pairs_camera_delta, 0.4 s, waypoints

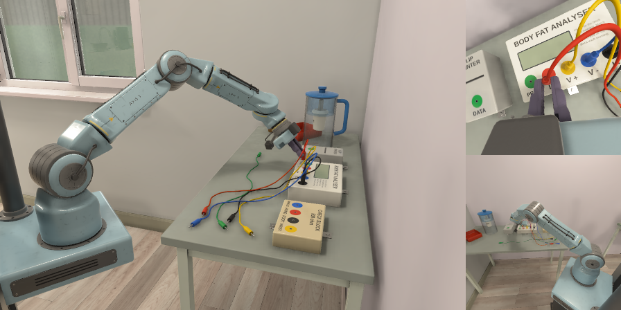R 227 -9 1136, 62 78 -4, -46 33 -82, 11. Base. Camera 1268, 0 -94 -35

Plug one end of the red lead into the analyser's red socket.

position x=+3 y=+5 z=+0 rotation rx=-1.5 ry=-0.3 rz=-0.6 grip=-11 | base forward=+0 left=+0 turn_left=+0.0
